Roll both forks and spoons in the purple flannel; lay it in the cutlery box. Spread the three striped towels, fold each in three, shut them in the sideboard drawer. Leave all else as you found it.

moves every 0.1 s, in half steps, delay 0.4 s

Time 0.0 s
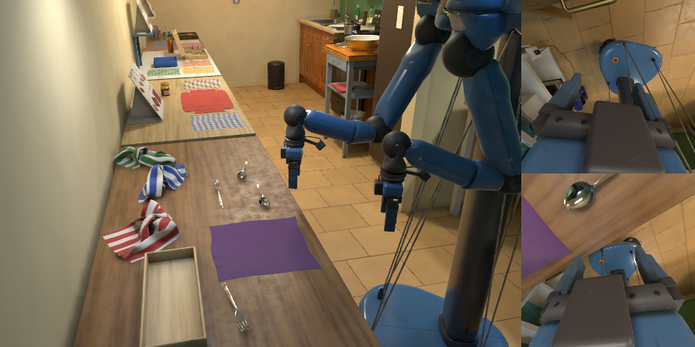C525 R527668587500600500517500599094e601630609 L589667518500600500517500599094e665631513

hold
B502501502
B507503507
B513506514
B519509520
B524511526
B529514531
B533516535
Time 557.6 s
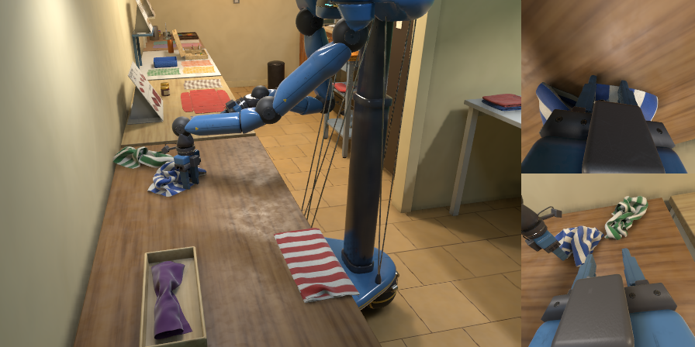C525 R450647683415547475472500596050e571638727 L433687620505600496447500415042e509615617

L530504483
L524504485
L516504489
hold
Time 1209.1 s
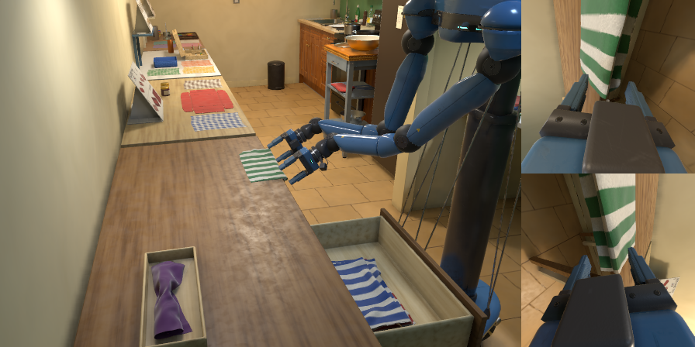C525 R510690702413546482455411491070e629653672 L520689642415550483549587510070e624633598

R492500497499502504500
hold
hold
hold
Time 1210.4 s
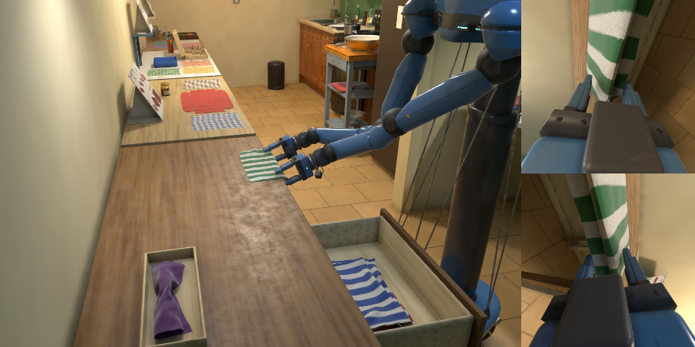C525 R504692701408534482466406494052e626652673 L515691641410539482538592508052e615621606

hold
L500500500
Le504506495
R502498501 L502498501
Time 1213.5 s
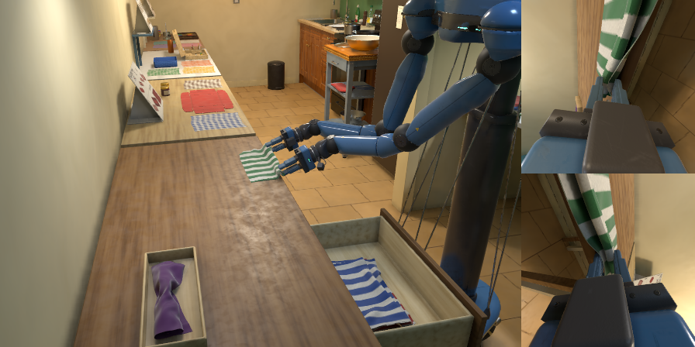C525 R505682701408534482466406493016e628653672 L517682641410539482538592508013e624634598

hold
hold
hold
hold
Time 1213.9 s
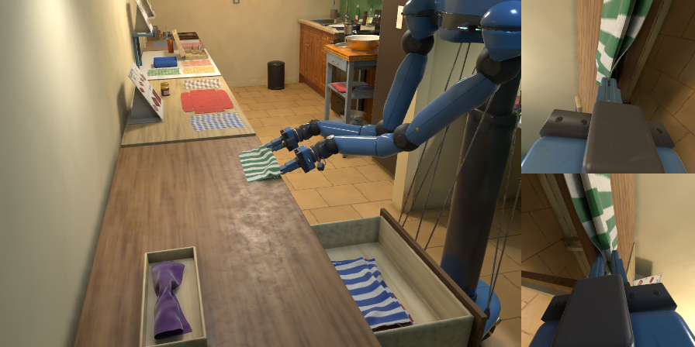C525 R505682701408534482466406493011e628653672 L517682641410539482538592508003e624633598

R498502499 L498500499
R497504498 L497502498
R496504499 L496504499
R496504499 L496502499
L497500500
hold
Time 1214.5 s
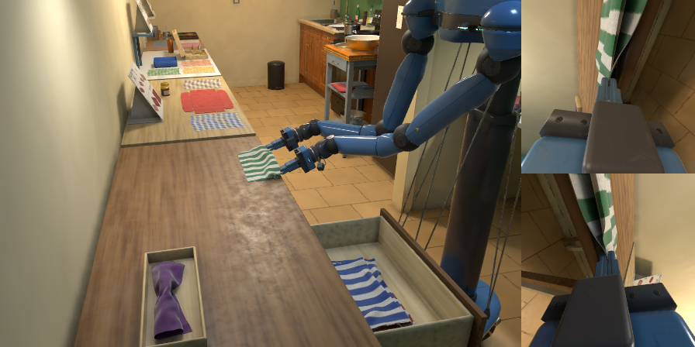C525 R505682701408534482467406493003e628653672 L517682641410539482538592508003e624633598

hold
hold
hold
R500500500
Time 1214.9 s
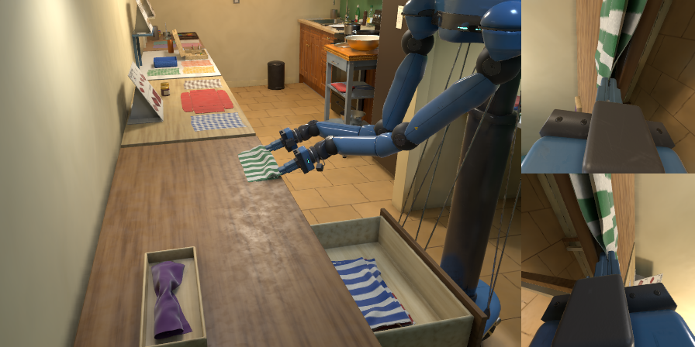C525 R504683701408534482466406493003e627653672 L516683641410539482538592508003e623632599

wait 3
R500494500501500498500 L501494498501500498500
R500486500502500494500 L500486500501500496500
R500472500503500490500 L500472500502500491500
R500460500504500485500 L501460498502500487500
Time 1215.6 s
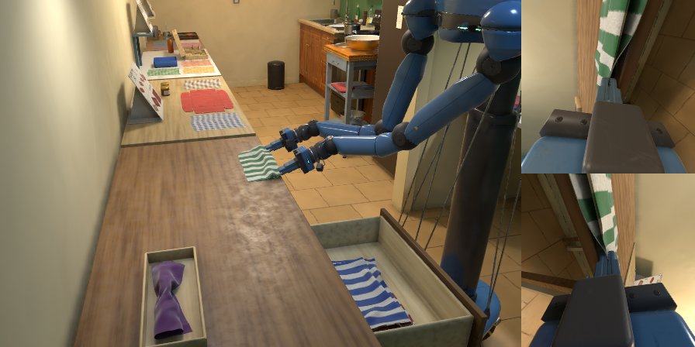C525 R504683701408534482466406493003e627653672 L516683641410539482538592508003e623632599

R501450498504500481500 L503450500503500482500
R503444500505500476500 L502444501504500481500
R503442500505500474500 L504442501506500479500
R504442501505500474500 L506440499504500478500
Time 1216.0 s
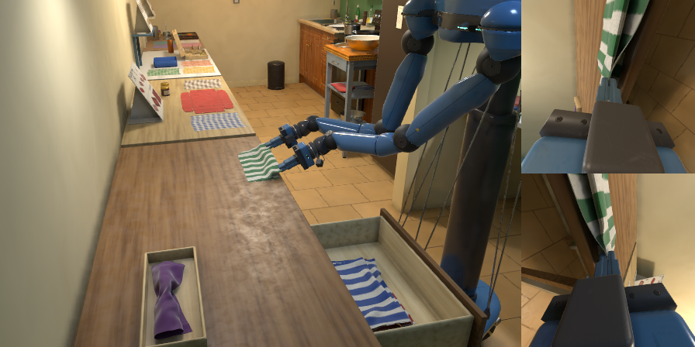C525 R504677701411541482459409491003e627653672 L516677641413545483544589509003e624635597

R509440502505500474500 L508440499504500475500
R513440500506500472500 L511440498505500474500
R514446495506500472500 L515446496505498474500
R516452492505500474500 L518452493506498475500
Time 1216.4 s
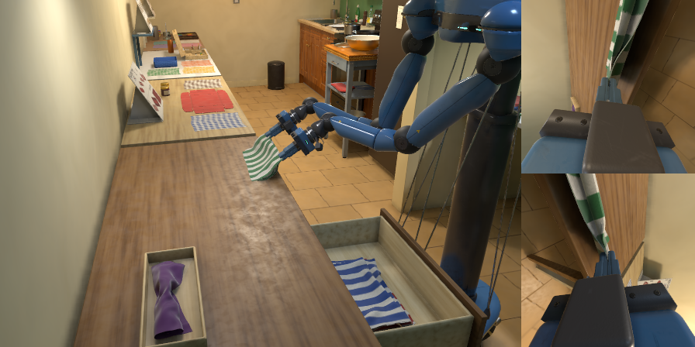C525 R505665701420558484443419488003e621651675 L517665641421559485558581511003e623634596

R525460484505500474500 L525462484506500475500
R533466472505498474500 L532468474504500475500
R536474465505498476500 L536476465504500478500
R536482462503498480500 L536482462504500481500
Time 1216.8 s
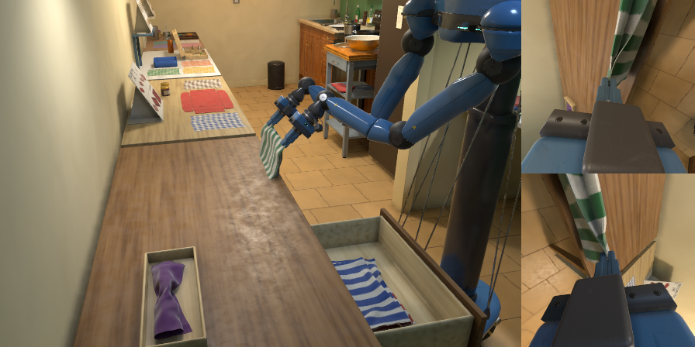C525 R508654700432572487429431486003e614648677 L520654640432572487571569514003e619631597

R527490470501498486500 L529490472501498486500
R517496480502498491500 L516494482500498490500
L506498492
R501500498
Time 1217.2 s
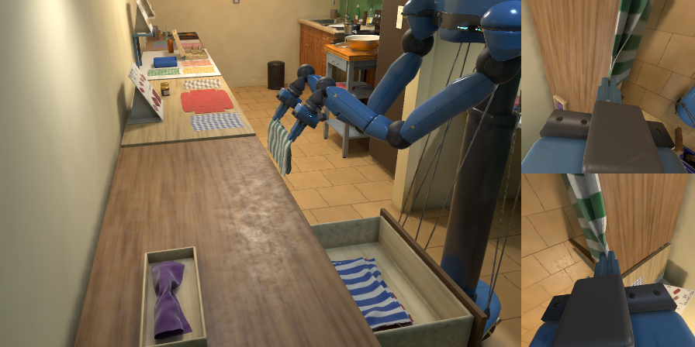C525 R516647694447584490417446484003e607646677 L528647633447584491583553516003e617631595

hold
hold
hold
R501500498
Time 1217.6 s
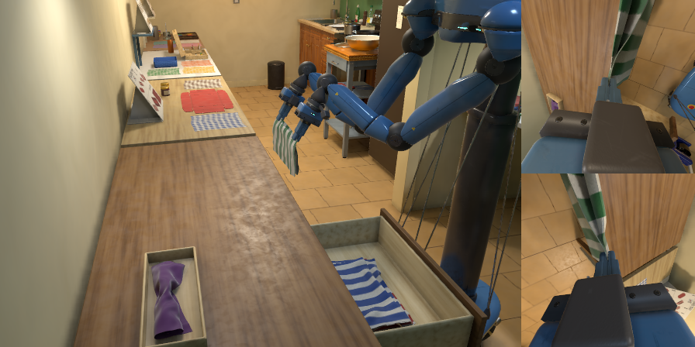C525 R518646691451586490415450483003e606646676 L530646631451587490585550517003e616631594

hold
hold
hold
hold
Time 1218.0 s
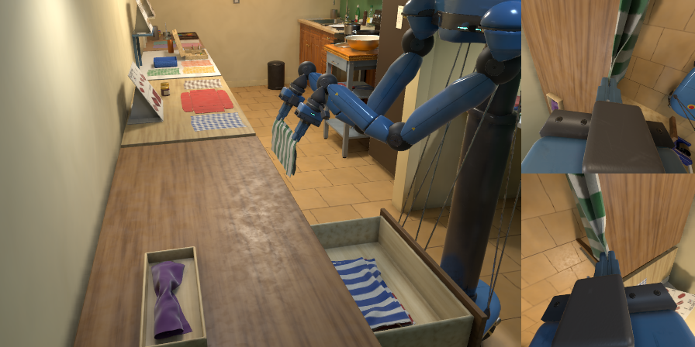C525 R518646691451586490415450483003e606645676 L530646631451587490585550517003e616631594

hold
hold
hold
hold
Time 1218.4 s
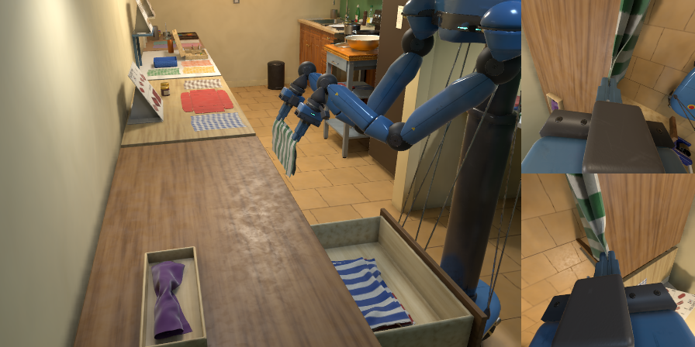C525 R518646691451586490415450483003e606646676 L530646631451587490585550517003e616631594

hold
hold
hold
hold
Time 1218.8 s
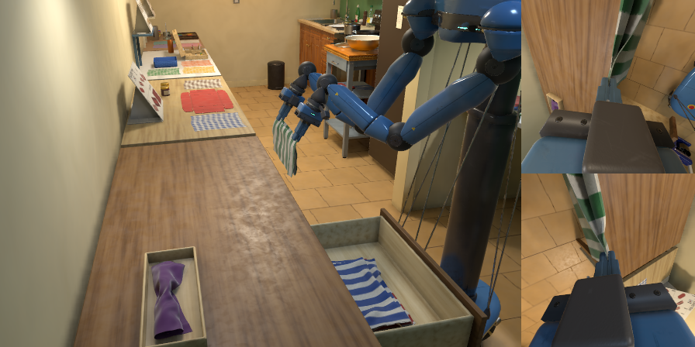C525 R518646691451586490415450483003e606646676 L530646631451587490585550517003e616631594

hold
hold
hold
hold
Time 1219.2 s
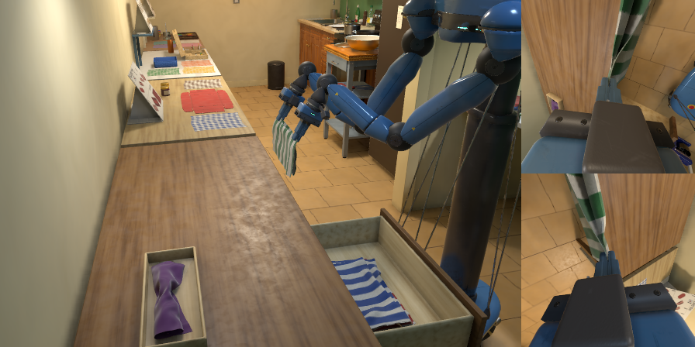C525 R518646691451586490415450483003e606646676 L530646631451587490585550517003e616631594

hold
hold
hold
hold
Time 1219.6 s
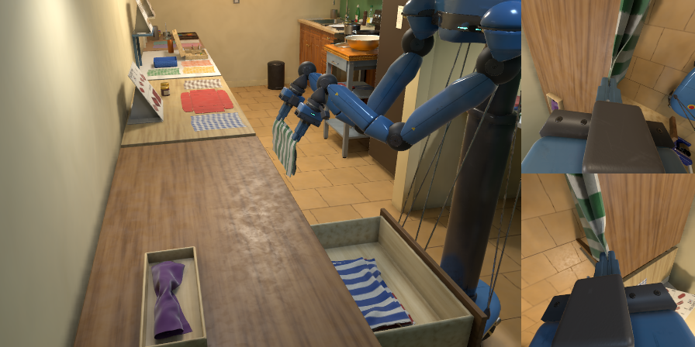C525 R518646691451586490415450483003e606646676 L530646631451587490585550517003e616631594

hold
hold
hold
hold
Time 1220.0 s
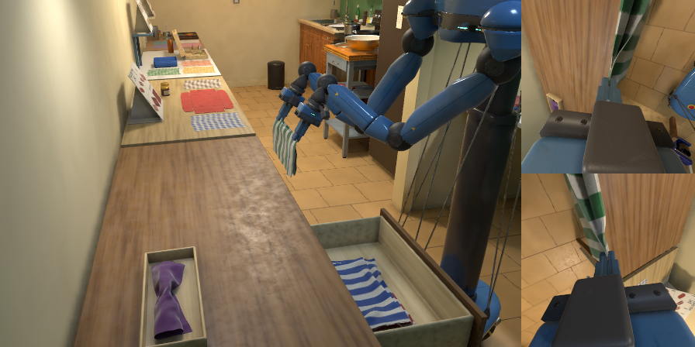C525 R518646691451586490415450483003e606646676 L530646631451587490585550517003e616631594

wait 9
R503498490 L506500489
R507498478 L508500476
R512498457501500498500 L512498457501500498500
R517498438500500497500 L518498436
R523500420500500497500 L520500420
R526500412501500496500 L525500411500500497500
R526500409 L526500409
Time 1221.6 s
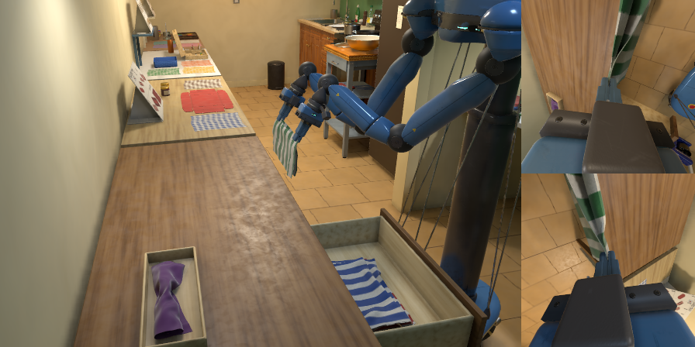C525 R519646688451586490415450483003e607646674 L532646627451587490585550517003e618634591

R524500408 L525500411500500497500
R523500410500500497500 L523500410501498496500
R523498410 L523500410
R523500410500500497500 L523500410500500497500
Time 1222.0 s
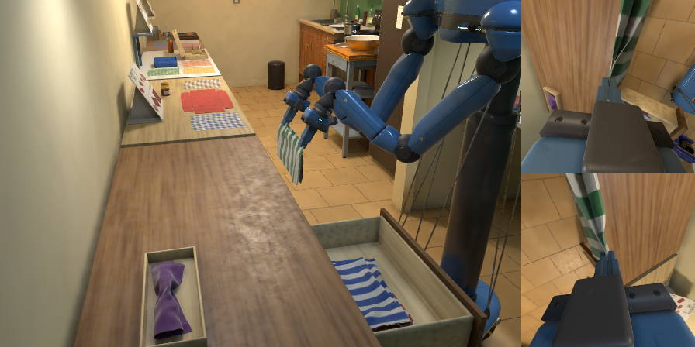C525 R523646672452587491414452483003e610648668 L536646612452587491586549517003e621639583

R524500408 L523500410500500497500
R524500408500498497500 L524500408
R523500410 L521500408500500497500
R520500410500500497500 L520500410
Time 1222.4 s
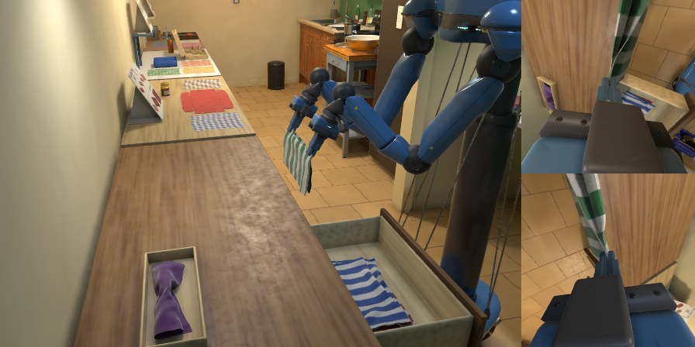C525 R528646652453588491414453483003e613650660 L541646591454588492586547518003e626644573

R519500409 L521500408
R520500407 L520500407500498497500
R521500408 L520500407
R520500410500500497500 L520500410
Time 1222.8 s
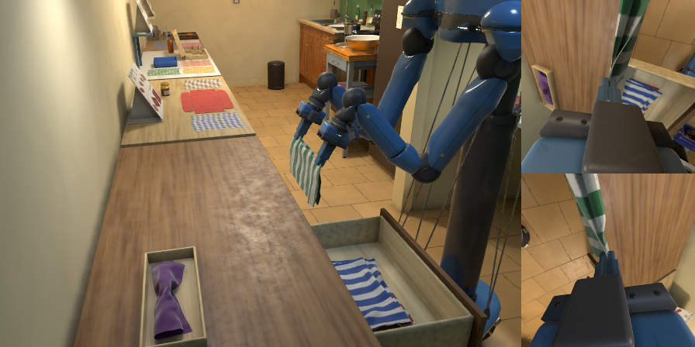C525 R533646631455589491413454482003e615650653 L545646571455589492587546517003e630647564

R520500410 L520502410
R521500408 L521502408
R521502408 L521502408
R520502410 L520502410500500497500
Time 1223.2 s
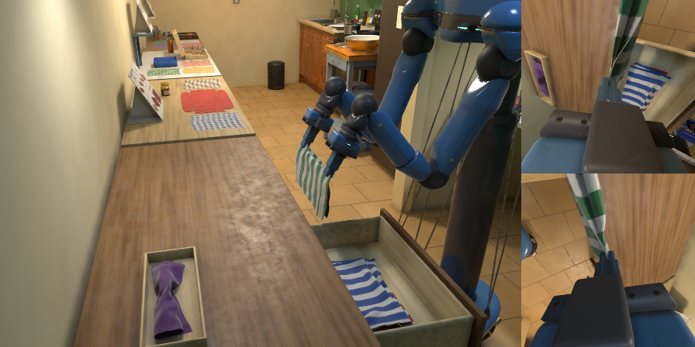C525 R538647610455589492413455483003e615648645 L550646550456590492588544518003e633649556

R520500410500498497500 L520502410
R520502407 L520502410
R520502407 L520502407
R520502410 L520502407
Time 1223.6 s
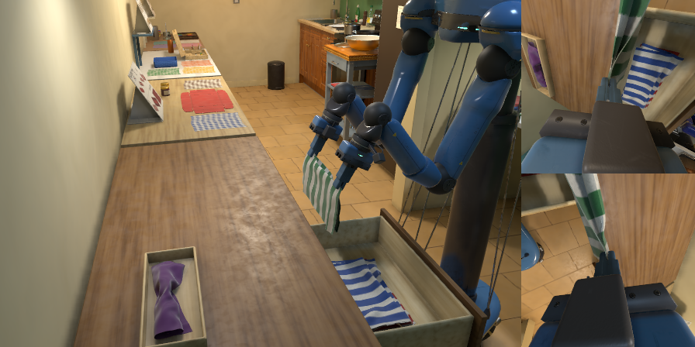C525 R542647590456590492412456483003e614645635 L554647530456590492588544518003e636650549

R520502410 L521502408500500497500
R521502408498500499500 L520502410
R520502410 L519502412
R517502420 L517502418
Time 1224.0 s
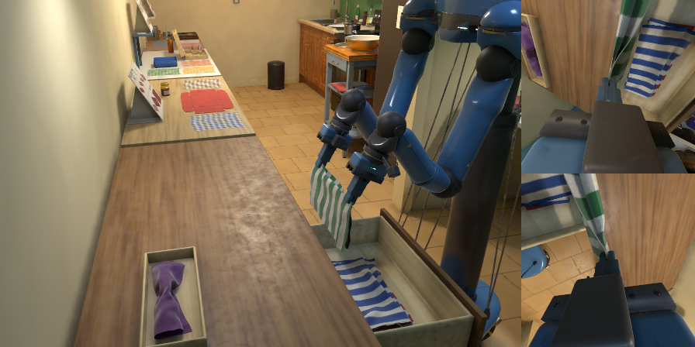C525 R547648567457590492412457482003e613639621 L559648506457590492588543518003e636648539

R515502431 L515502431
R510502453500500497500 L510500453
R508500473 L508500473
R503498490 L504498488
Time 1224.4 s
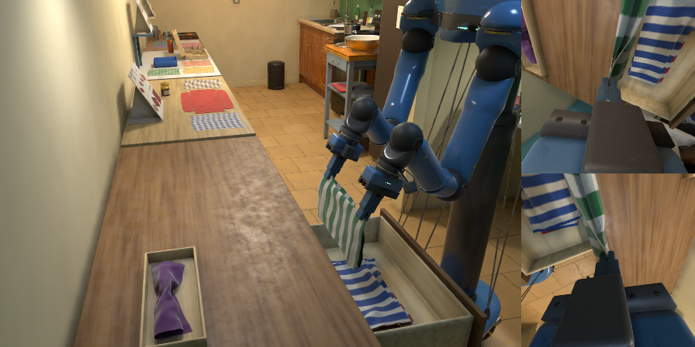C525 R550648548458590492411457482003e613633612 L562648489458591492589542517003e635646532

R501498498
hold
hold
hold
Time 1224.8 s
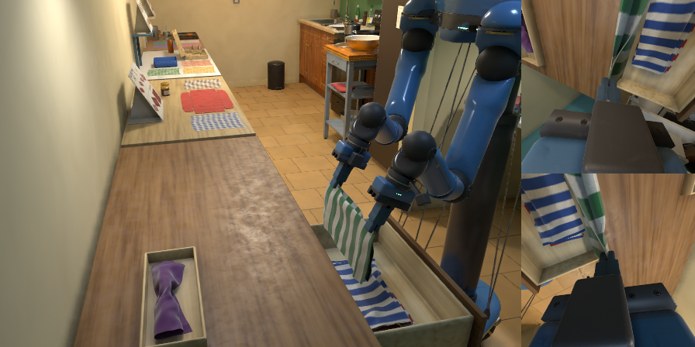C525 R553649537459591492411458483003e613628605 L565649477458591492589542517003e635644526

hold
hold
hold
hold
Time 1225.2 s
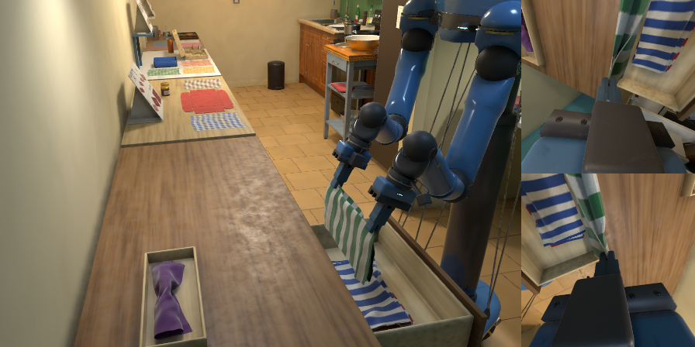C525 R553649537459591492411458483003e613628605 L565649476458591492589542517003e635644526

hold
R500506500 L500506500
R497512500 L500512500501500498500
R497522500 L497522500
R497532500501500498500 L496532499500500497500
R496542499501500496500 L496542499
R496548499 L496548499500500497500
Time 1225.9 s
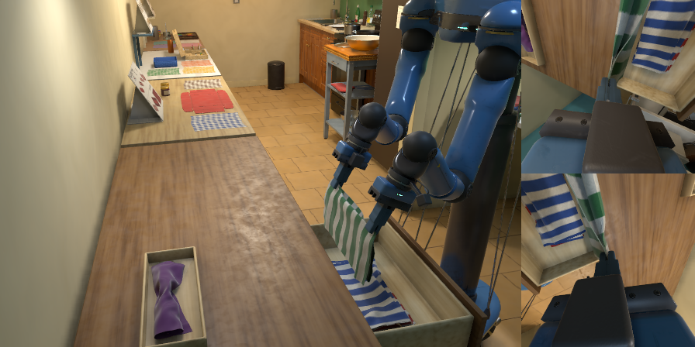C525 R553650537459591492411458483003e613628606 L565650476459591492589542518003e635644526

R496548499500500497500 L496550499501500496500
R494548498 L493546500
R491548498500498497500 L491548498
R491548498 L491548498500498497500
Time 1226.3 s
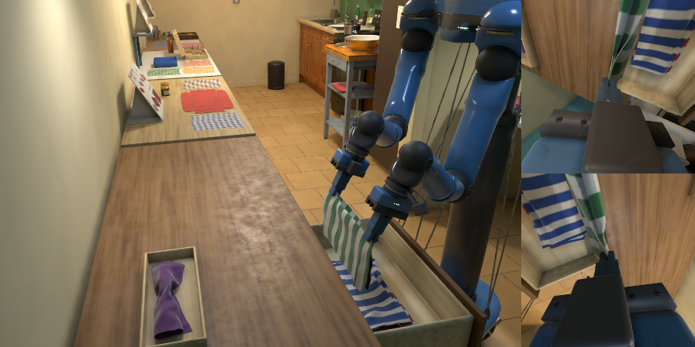C525 R552656536460591493410459482003e613629607 L564656476460591493590541518003e636645528

R491548498501500498500 L491548498
R490548500 L491548498
R493546500 L496548499
R500546500500500497500 L500546500501500498500
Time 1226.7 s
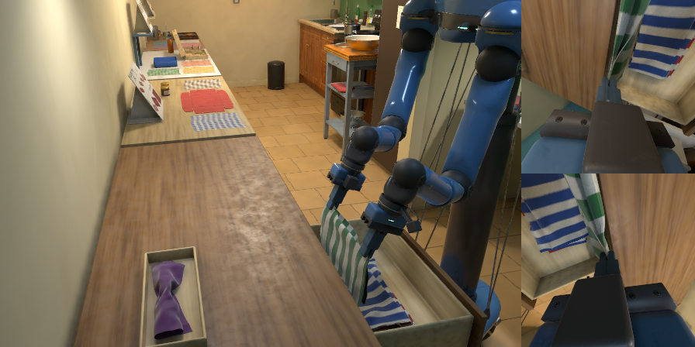C525 R550668536462592492410461482003e613630608 L562667476462592493590539518003e638646530

R510546503 L509546502
R518544503 L516544505
R524542505 L524542505
R528540506 L528540506
